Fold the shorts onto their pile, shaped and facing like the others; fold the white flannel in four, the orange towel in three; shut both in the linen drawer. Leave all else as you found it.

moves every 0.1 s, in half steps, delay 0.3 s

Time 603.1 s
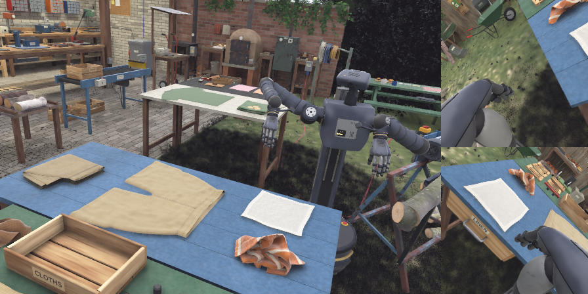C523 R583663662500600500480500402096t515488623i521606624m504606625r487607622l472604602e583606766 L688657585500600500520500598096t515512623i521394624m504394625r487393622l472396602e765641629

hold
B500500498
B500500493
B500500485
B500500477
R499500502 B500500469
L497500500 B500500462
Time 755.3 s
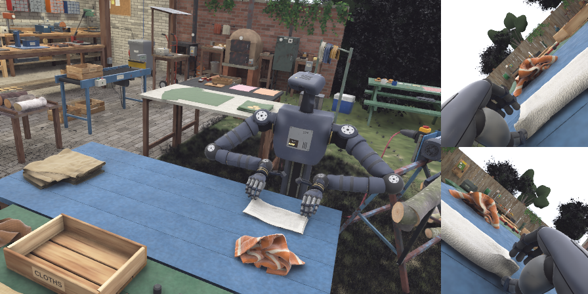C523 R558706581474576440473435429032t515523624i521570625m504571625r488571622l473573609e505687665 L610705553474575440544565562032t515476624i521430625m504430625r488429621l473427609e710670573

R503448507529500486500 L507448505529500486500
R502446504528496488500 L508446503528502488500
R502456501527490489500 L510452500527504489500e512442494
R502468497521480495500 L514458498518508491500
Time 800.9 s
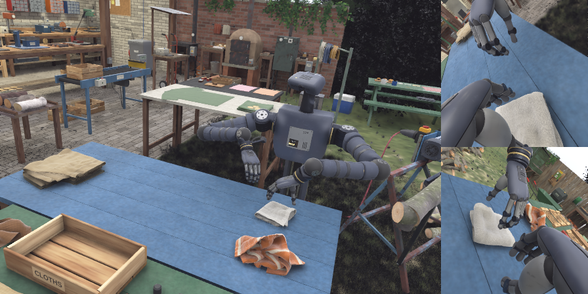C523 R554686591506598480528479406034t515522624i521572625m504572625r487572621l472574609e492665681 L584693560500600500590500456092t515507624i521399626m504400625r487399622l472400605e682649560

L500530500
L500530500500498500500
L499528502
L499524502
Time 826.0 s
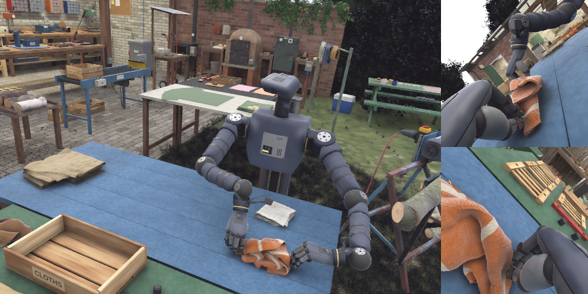C523 R534709493500600498484498401001t513537624i522552626m503553627r487547622l472549609e496673587 L582707479434574513572567485000t515460625i521446627m504454625r488453622l473451609e655676538

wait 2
R496496502 L503494500501500498500
R492486504 L507488497
R488472506 L511480495500498497500
R487460508 L511472498498500496500
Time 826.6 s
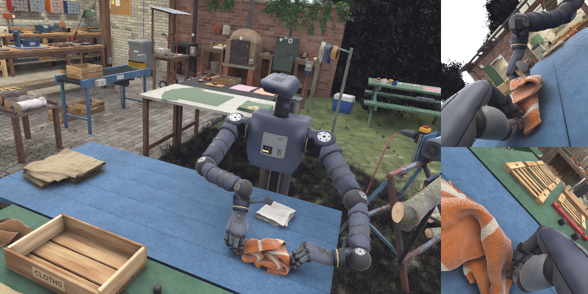C523 R534709493500600498484498401001t513537624i522553626m503553627r487547622l472549609e496673587 L582707479434574514572567485000t515460625i521446627m504454625r488453622l473451609e654676538

R485454511 L513466499498500496500
R482452512 L514464498501500496500
R481450513 L515462496501498496500
R481452516499500502500 L512460496499498494500e523474499
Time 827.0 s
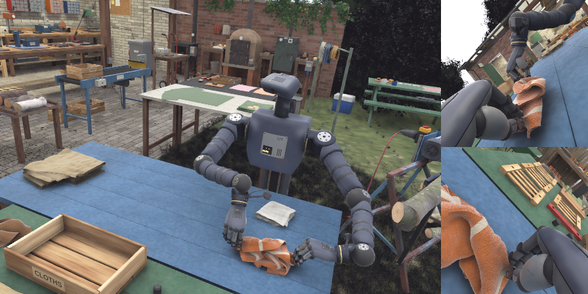C523 R532704494500600498484498401001t513537624i522553626m503553627r487547622l472549609e494671587 L584704479436575513574566485000t515460625i521446627m504454625r488453622l473451609e657674538

R482452519 L513460499499498492500
R481454521497500500500 L513458502499498492500
R480456522 L513456502499498492500
R480456522 L514454500497498493500
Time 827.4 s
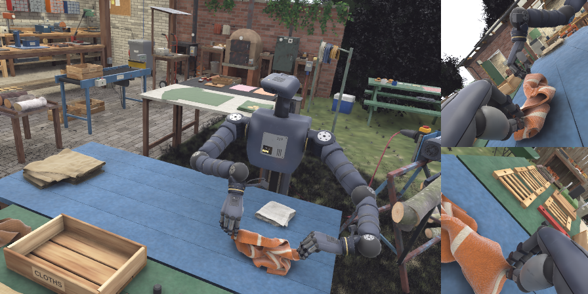C523 R527692497499600497484497401001t513537624i522553626m503553627r487547622l472549609e490667588 L587695478439578512577562486000t515460625i521446627m504454625r488453622l473451609e661670538

R480456525497500500500 L513454502497498493500
R481456528e474480513 L512454504499498492500
R481456528 L512454504499498492500
R479458530499500502500 L514452505500498493500
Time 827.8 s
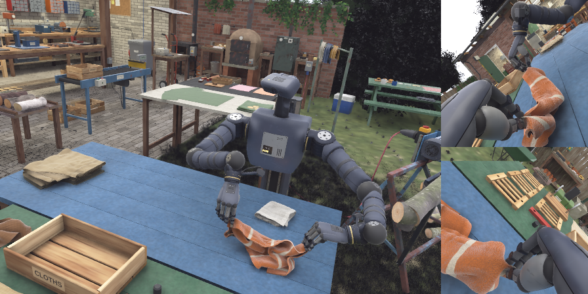C523 R523683501499600496484496401001t513537624i522553626m503553627r487547622l472549609e485664590 L590686478443581510580558486000t515460625i521446627m504454625r488453622l473451609e666665538

R480460532497500500500 L513450506500498493500
R480460532 L513450506497498493500
R480462532 L510454507497500493500e513468499
R482468529499500502500 L508458506499500494500e510470500
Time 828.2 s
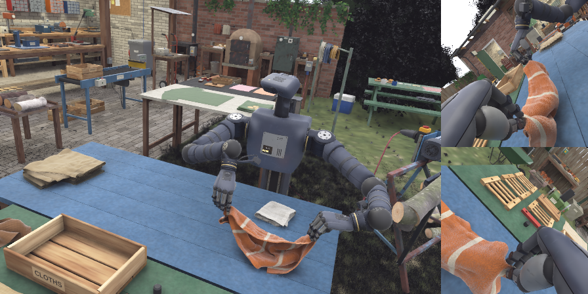C523 R519673508498600494484494402001t513537624i522553626m503553627r487547622l472549609e479660594 L593675479448585509584552487000t515460625i521446627m504454625r488453622l473451609e670660538

R484474523 L509464504499498494500e507480500
R490482518 L507474505
R495490511 L503486502500500497500
hold
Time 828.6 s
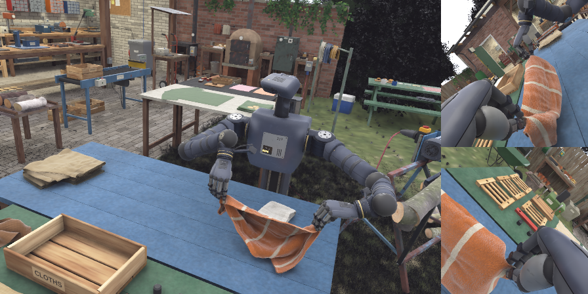C523 R514666515498600492483492402001t513537624i522553626m503553627r487547622l472549609e475658597 L595666480452588507587548487000t515460625i521446627m504454625r488453622l473451609e672654538

hold
hold
R500500500498500499500
R496494502 L499494502
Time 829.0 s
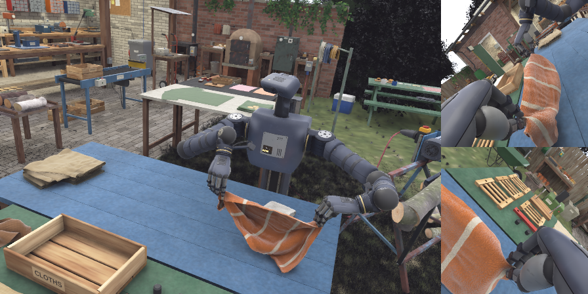C523 R513664517498600492483492402001t513537624i522553626m503553627r487547622l472549609e473657599 L596663480454588507587547487000t516460625i521446627m504454625r488453622l473451609e673652538

R492482504 L498484503
R489468509 L495470507
R483460515 L493460510500502500500
R480452518 L490454515500504500500
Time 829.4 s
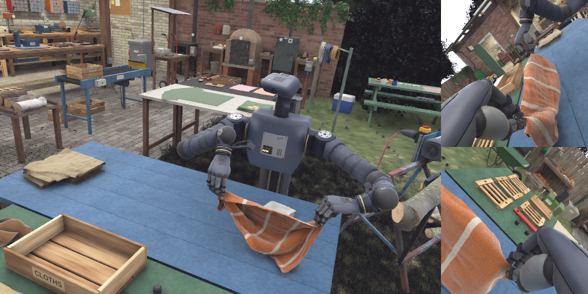C523 R513663517498600492483491402001t513537624i522553626m503553627r487547622l472549609e473657599 L596662480454588507587547487000t516460625i521446627m504454625r488453622l473451609e673652538

R477448523 L487450518500504500500
R477448526 L488448521500504500500
R476448527 L488450524500504500500
R477452530498500499500 L487454525500504500500
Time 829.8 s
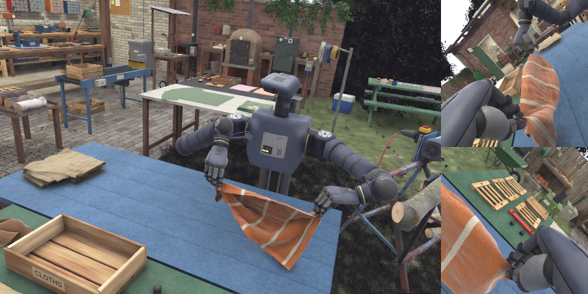C523 R509654520498600492483491402001t513537624i522553626m503553627r487547622l472549609e471653600 L594654483454588508587547485000t516460625i521446627m504454625r488453622l473451609e672649537

R477456533 L487456525500504500500e500482500
R478458536497500500500i497473486 L487458530500506500500e502482501
R475460539 L488460535500506500500e501482498
R479462544e474472533 L487462540500506500500e503488500
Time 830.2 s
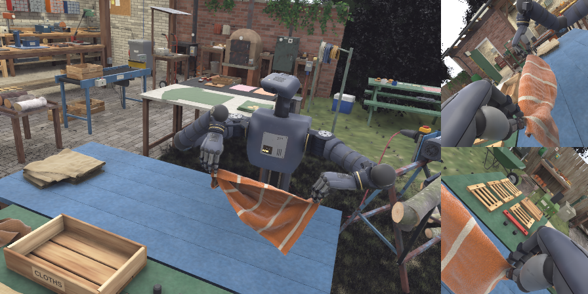C523 R504643526499600491483491402001t513537624i522553626m503553627r487547622l472549609e468648602 L591643488454588509587547483000t516460625i521446627m504454626r488453622l473451609e671646536

R480462547497500500500e469462544 L485464543500506500500e504488501
R482464551e472468544 L484464547500506500500
R482468553497498500500e474470548 L485466553500508500500
R484472555e475474551 L485470553500508500500e509494504
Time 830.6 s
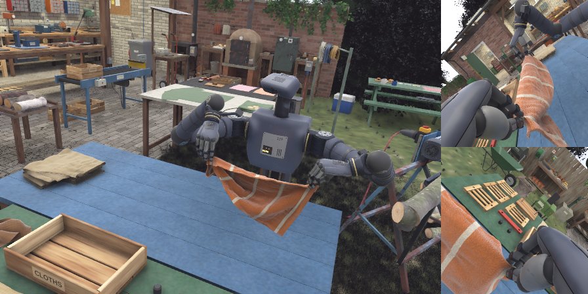C523 R499635534498599489483489402001t512537624i521553626m503553627r487547622l472549609e464643607 L588635496455588511586547479000t515459625i521445627m504458623r488453622l473451609e671642536

R483474552497500500500 L486476551500506500500
R488478545e483484539 L489478544500504500500
R491488538e484482540 L493486534502504501500
R494492523e489484529 L494490523
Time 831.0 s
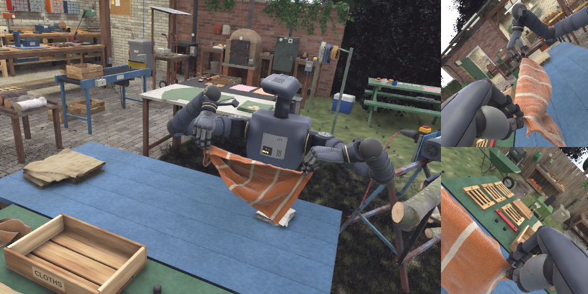C523 R496629544498599487484487402001t512537624i521553626m503553627r487547622l472549609e458637618 L585629505455588513585547475000t515459625i521445627m504458623r488453622l473451609e672641537

R498496510 L496498509500502500500
hold
L501500498
hold
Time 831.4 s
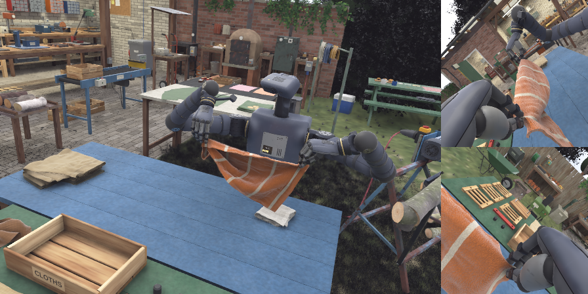C523 R494626552498599486484486402001t512537624i521553626m503553627r487547622l472549609e455634625 L583625513455588515584547473000t515459625i521445627m504458623r488453622l473451609e674639538

hold
hold
hold
hold
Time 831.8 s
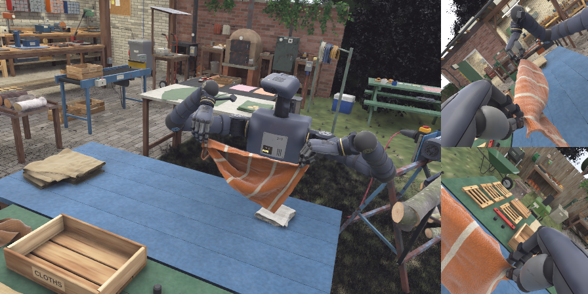C523 R494626552498599486484486402001t512537624i521553626m503553627r487547622l472549609e455633626 L583626513455588515584547472000t515459625i521445627m504458623r488453622l473451609e673639538

L502498501 B500500501
B500500507
B500500517
L500500500 B500500529
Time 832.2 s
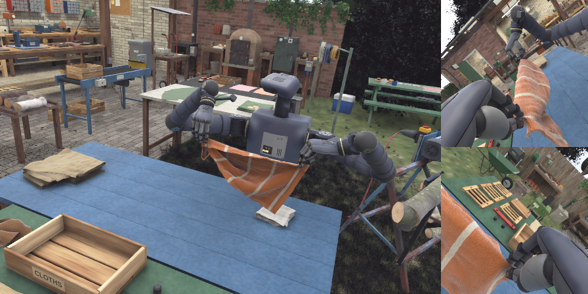C523 R494626552498599486484486402001t512537624i521553626m503553627r487547622l472549609e455633626 L583626513455588515584547472000t515459625i521445627m504458623r488453622l473451609e673639538

R504498498 L503500500 B500500540
L504500501 B500500549
L504500501 B500500557
R503500500 B500500564
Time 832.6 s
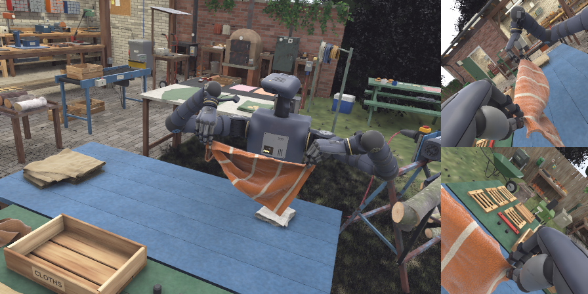C523 R499626547499599486490486402001t512537624i521553626m503553627r487547622l472549609e456633620 L591625513455588512585547477000t515459625i521445627m504458623r488453622l473451609e678639542

Rt508542476 B500500570
B500500574
L503500502 B500500578
L503500502500498500500 B500500580
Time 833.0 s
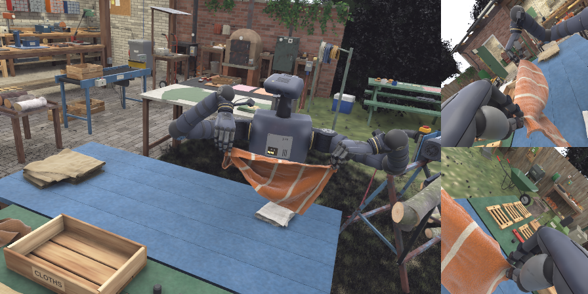C523 R516625534501599486504486401001t513537624i521553626m503553627r487547622l472549609e463633597 L612625515453588505588547490000t515458625i521445627m504458623r488453622l473451609e695639558

Ri497472486 L502498501 B500500580
B500500579
B500500576
B500500572
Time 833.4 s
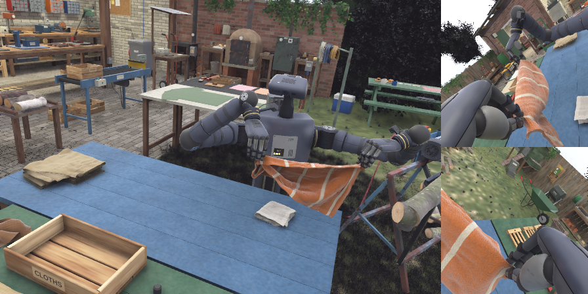C523 R545626520504599487527486405000t514538624i521554627m503552627r487547622l472549609e478633569 L643626524453588494588547511000t515458625i521445627m504458623r488453622l473451609e714639585

B500500566
B500500559
L497500500 B500500550
B500500541
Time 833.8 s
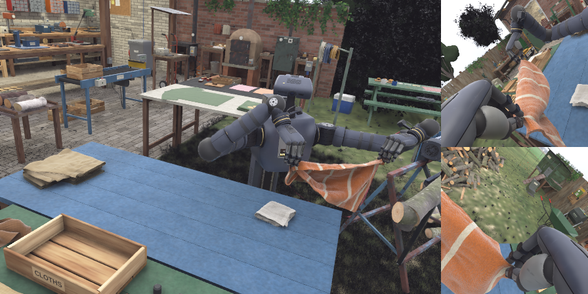C523 R576626513507599488548486413000t514538624i522554627m503552627r487547622l472549609e499633546 L670625539456588483583547531000t515458624i522445627m504458623r488453622l473451609e725639615

R496500499 B500500531
L497498498 B500500521
L497498498500502500500 B500500510
R496500499 L497500498 B497500503
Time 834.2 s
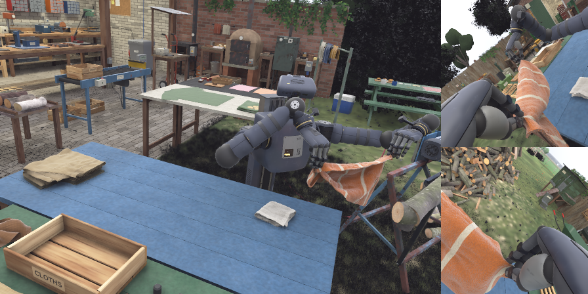C523 R597626513509599489561486422000t514538624i522555627m503552626r487547622l472549609e516633533 L686625553459588477577547544000t515458624i522445627m504458623r488453622l473451609e729639636

B488500499
B476500499
R497494508498500499500 B465500499
B456500499
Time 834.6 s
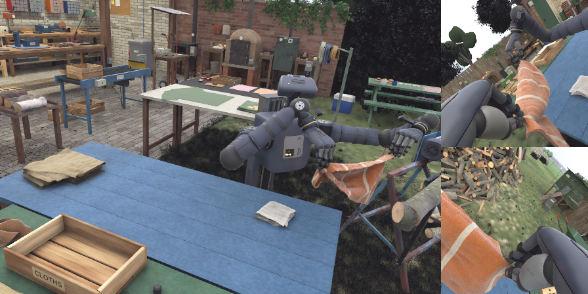C523 R602626513509599490564486425000t515538624i522555627m503552626r487547622l472549609e521633531 L689626557460588476575547546000t515457624i522445627m504458623r488453622l473451609e729639642

R498496506 B448500499
L499498502 B441500499
B436500500
B433500500
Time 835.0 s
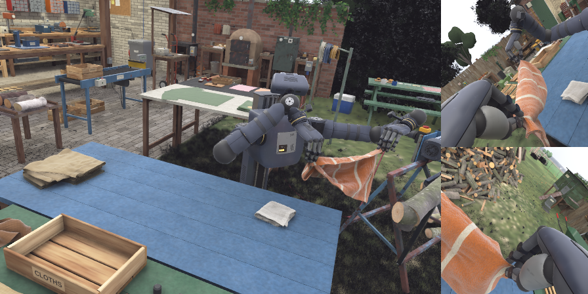C523 R594625528509599489564486424000t515538624i522555627m503552626r487547622l472549609e514633543 L682626572460588476575547546000t515457624i522445627m504458623r488453622l473451609e722639654

B433500500
B434500500
B438500500
B443500500
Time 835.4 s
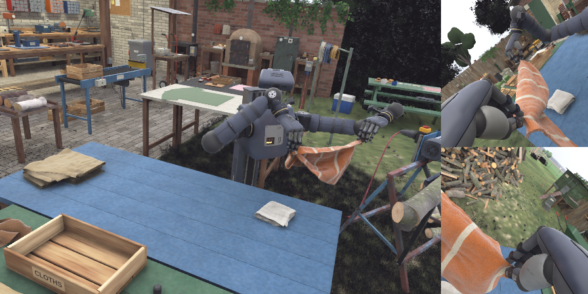C523 R583625550509599489564486424000t515538624i522555627m503552626r487547622l472549609e502633567 L671625593460588476575547546000t515457624i522445627m504458623r488453622l473451609e710639678

B450500500
B458500500
B468500500
B479500500
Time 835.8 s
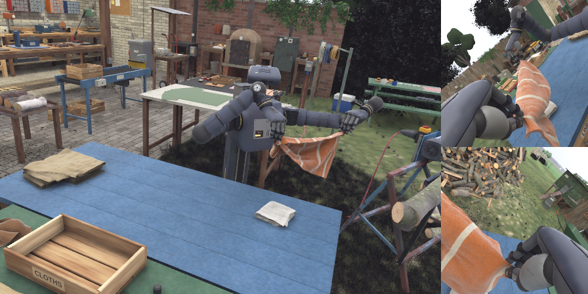C523 R571625574510599489564485424000t515538624i522555627m503552626r487547622l472549609e490633591 L658625618460588475575547546000t515457624i522445627m504458623r488453622l473451609e698639702

hold
B498500496
B501500487
B500500476
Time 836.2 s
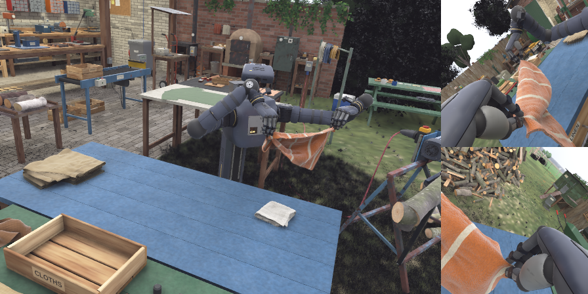C523 R564625588510599489564485424000t515538624i522555627m503552626r487547622l472549609e483633604 L651625632460588475575547546000t515457624i522445627m504458623r488453622l473451609e692639715

B500500466
R493498503 L494498501 B500500456
B500500447
L498500496 B500500440
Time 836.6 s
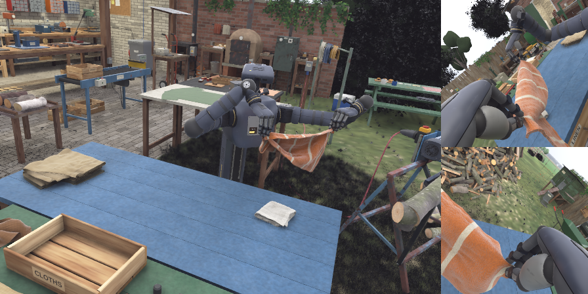C523 R560626587509599489561486422000t514538624i522555627m503552626r487547622l472549609e479633607 L649626627459588477577547543000t515457624i522445627m504458623r488453622l473451609e691639710

R498500499 B500500433
B500500428
B500500424
R499500502m502484492 B500500421
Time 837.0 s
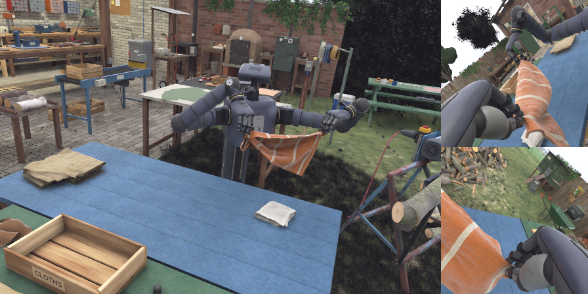C523 R535625588507599488547486413000t514538624i522554627m503552626r487547622l472549609e462633620 L630625611455588485583547529000t515457624i522445627m504458623r488453622l473451609e687639689

R499500502 L500500500 B500500419
B500500420
Rm501484491 B500500422
B500500425
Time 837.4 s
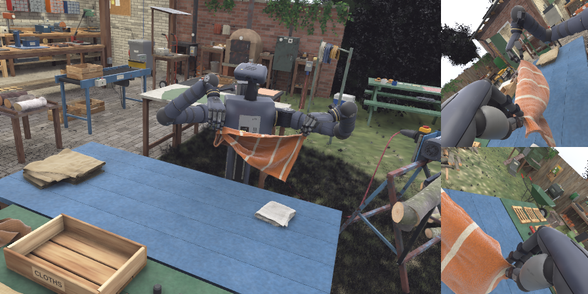C523 R508625594504599486528486405000t514538624i522554627m503552627r487547622l472549609e441633643 L606625598453588494587547512000t515457624i522445627m504458623r488453622l473451609e676639660

B500500429
B500500436
Rt508542476 B500500443
B500500451
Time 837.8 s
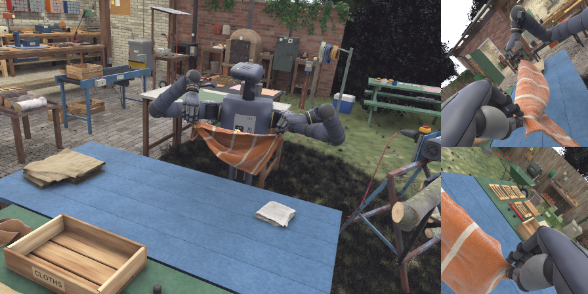C523 R476625610501599486502486401000t513538624i522554627m503553627r487547622l472549609e425634672 L571625589453588506588547489000t515457624i522445627m504458623r488453622l473451609e658639632

R503500500 B500500460
Rm503483491 L504500501 B500500470
B500500481
R504498498 B500500491
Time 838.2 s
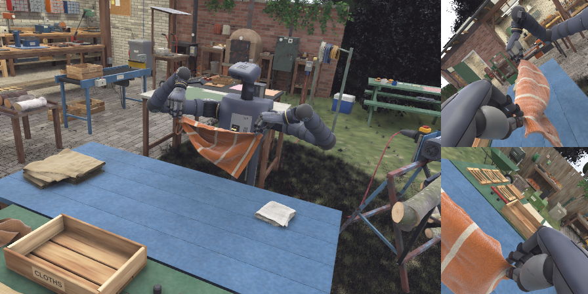C523 R458626624498599486486486402000t513538624i522554627m502553627r487547622l472549609e418634695 L549625588455588514585547474000t515457624i522445627m504458623r488453622l473451609e640639615

L504500501
hold
hold
hold
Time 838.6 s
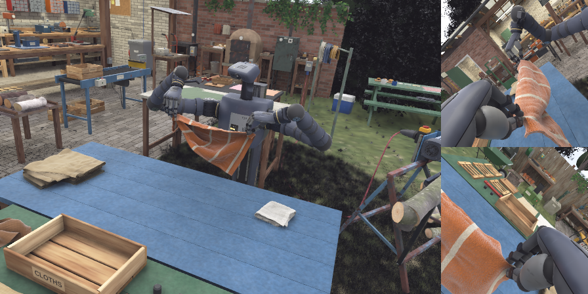C523 R454626629498599486481486403000t513538624i522553627m503553628r487547622l472549609e416634703 L542625588456588516583547470000t515457624i522445627m504458623r488453622l473451609e633639610

hold
R504502508500496500500 L505504513
R506506516500490500500 L512508528
R509512526500484500500 L517510541
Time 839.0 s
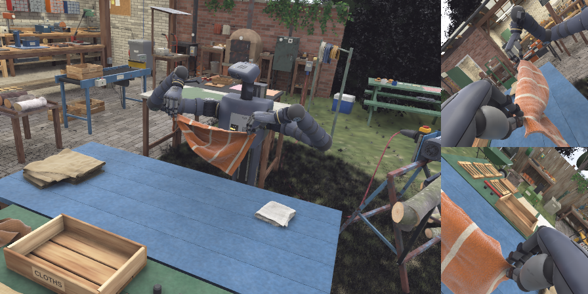C523 R454625629498599486481486403000t513538624i522553627m503553628r487547622l472549609e417633703 L543625588456588516583547470000t515457624i522445627m504458623r488453622l473451609e633639610

R510518531500480500500 L520514548500498500500
R512524532500478500500 L521524554
R512528532500476500500 L523530555
R512532532500474500500 L523532555
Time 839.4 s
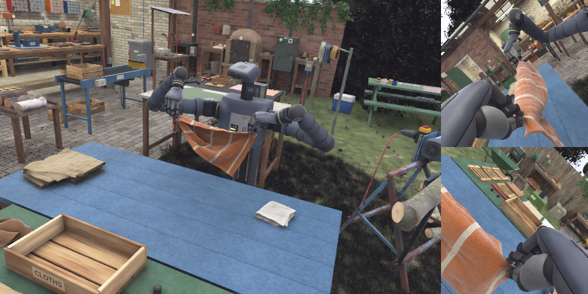C523 R455627633499599486490486402000t513538624i522553627m503553628r487547622l472549609e415635706 L545627594456588516583547470000t515457624i522445627m504458623r488453622l473451609e638641613

R512534532501472498500 L522534552e554502542
R511538530501474498500 L520536548500498500500e550500544
R511540527500474500500 L520538545
R511542527500476500500e497516549 L517544541
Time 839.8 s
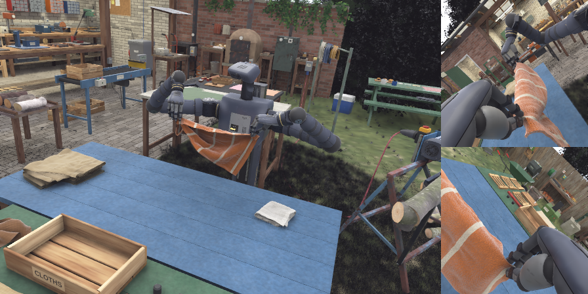C523 R458634639501599485508485401000t513538624i522554627m503553628r487547622l472549609e413640714 L550634606456588515583547471000t515457624i522445627m504458623r488453622l473451609e648644620

R510546524500480500500 L517546539
R510554524500484500500 L517554539
R510560524503488500500 L516560536
R507556517501490498500 L512558525
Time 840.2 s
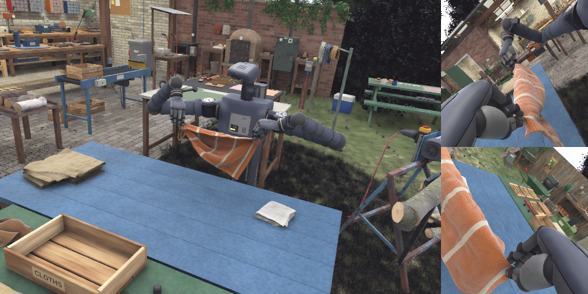C523 R460643645504599486526486405000t514538624i522554627m503553627r487547622l472549609e412646724 L554643616455588515584547472000t515457624i522445627m504458623r488453622l473451609e658644629

R503548509500492500500 L506550512
R496538495500498500500 L497538491
R490528479500504500500 L486526468
R484522464500506500500 L477520445
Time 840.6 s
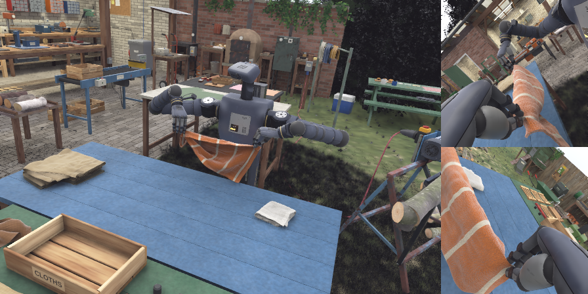C523 R462655650505599487535486407000t514538624i522554627m503552627r487547622l472549609e412649735 L557655622455588515584547472000t515457624i522445627m504458623r488453622l473451609e666643639

R480518455500508500500 L472520432
R480518452500508500500 L469518429
R479520454500508500500 L469518432
R479522456500508500500 L473522437
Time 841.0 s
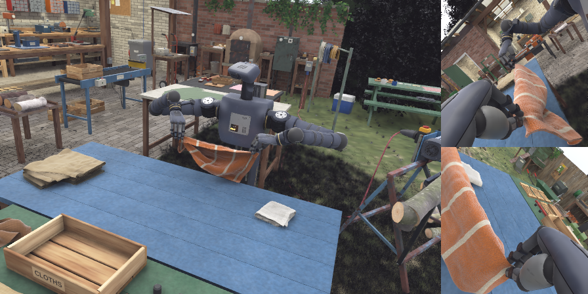C523 R460661645505599487532486406000t514538624i522554627m503552627r487547622l472549609e412651736 L553661614455588515584547472000t515457624i522445627m504458623r488453622l473451609e663646635

R483526459500510500500 L476528444
R484530460499514502500 L478532448
R483532461499514502500 L477534450e465512473
R481534460500514500500 L478536451
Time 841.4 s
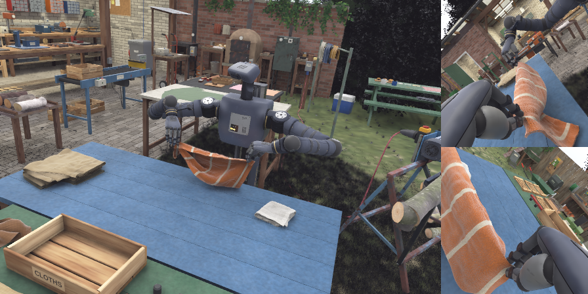C523 R456666635504599487526486405000t514538624i522554627m503552627r487547622l472549609e413655728 L547666600456588515584547472000t515457624i522445627m504458623r488453622l473451609e653652625

R481536457500514500500 L478536451500502500500
R483538459500514500500 L480540452
R483538459500514500500 L480542452
R481538460499514502500 L479542454
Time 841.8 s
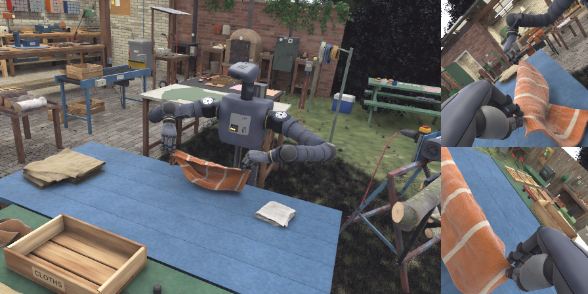C523 R452673626503599487516486402000t513538624i522554627m503553627r487547622l472549609e414659723 L542673589456588515584547472000t515457624i522445627m504458623r488454622l473451609e645655619

R483538461499514502500 L479540454
R483538461500514500500 L479540454498502499500
R483536461500512500500 L480540455
R485536463500512500500 L480540455
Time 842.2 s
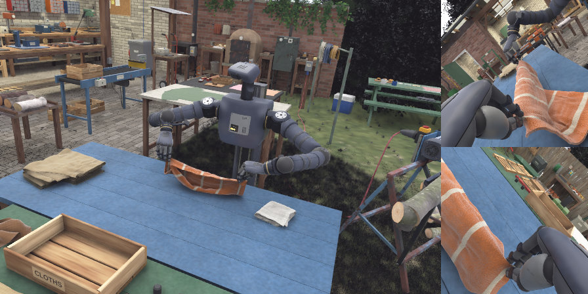C523 R448680618501599486507486401000t513538624i522554627m503553627r487547622l472549609e415663717 L538681580456588516583547471000t515457624i522445627m504458623r488453622l473451609e636660614

R485536463499514502500 L482542453499502502500e447506482
R485536463499514502500 L480542455e439508482
R484538464498512499500 L480542455498502499500e435506484
R484536467498512499500 L480542459t506459475
